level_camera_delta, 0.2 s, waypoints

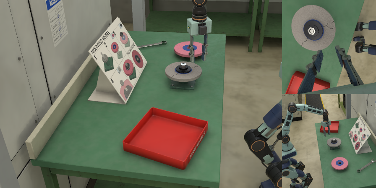R 225 758 1480, 1 100 -1, 97 0 24, 42. Base. Camera 935, -3 54 84, 100 5 0

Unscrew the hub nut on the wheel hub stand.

R452511548501592500500
